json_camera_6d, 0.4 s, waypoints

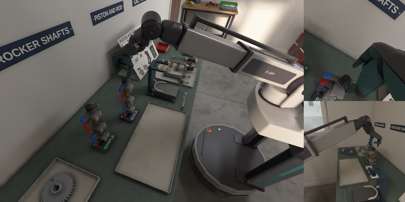R -129 -117 592, -10 78 62, -92 -31 24, 20, tips 14 20 123, 15 74 123, 7 36 86, -9 31 79, -18 32 70. Base. Camera 624, 4 -69 -72
{"arm": {"position": [-0.129, -0.117, 0.592], "rotation": [-0.381, 0.547, -0.745, -0.919, -0.308, 0.245], "gripper": 0.020, "thumb": [0.014, 0.020, 0.123], "index": [0.015, 0.074, 0.123], "middle": [0.007, 0.036, 0.086], "ring": [-0.009, 0.031, 0.079], "little": [-0.018, 0.032, 0.070]}, "base": [0.000, 0.000, 0.000]}

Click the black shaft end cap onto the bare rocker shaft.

{"arm": {"position": [-0.121, -0.101, 0.602], "rotation": [-0.379, 0.548, -0.746, -0.921, -0.304, 0.245], "gripper": 0.021, "thumb": [0.014, 0.019, 0.123], "index": [0.015, 0.074, 0.123], "middle": [0.007, 0.036, 0.086], "ring": [-0.009, 0.031, 0.078], "little": [-0.018, 0.033, 0.070]}, "base": [0.000, 0.000, 0.000]}
